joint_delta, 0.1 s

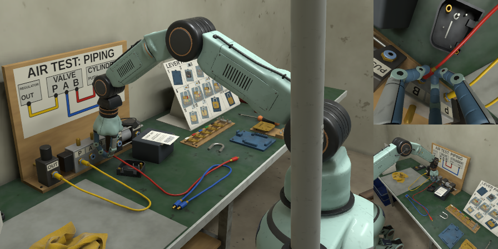R joints -1 52 68 -1 46 -103, 645 13 57, 12 0 -99, -25 97 -3, 5, tips 0 -22 145, 3 2 146, -6 1 147. Torso joints 280. Base. Camera -247 815 676, 53 -75 -40, -81 -58 2

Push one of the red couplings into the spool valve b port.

R500530438501529497551t500539471i457475439m546476438 B500500500
